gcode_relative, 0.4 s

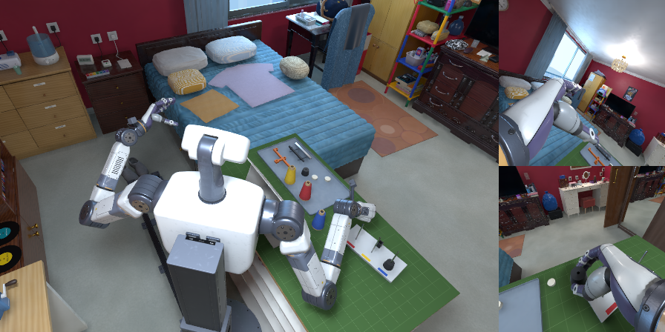R 439 -540 173, 65 1 -76, 2 -100 1, 32, tips 15 21 124, 23 67 125, 6 68 126, -10 42 56, -22 41 51. L 523 319 464, 47 -87 -16, -83 -37 -42, 96, tips 15 12 123, 21 -106 124, 4 -106 125, -13 -107 122, -28 -104 102. Base. Camera -508 -208 1276, 69 13 -71, 21 -98 3

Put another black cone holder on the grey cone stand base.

T1 G91 G1 X-75.4 Y-53.0 Z5.6 A0.2 B-0.3 C-21.6 S17.3
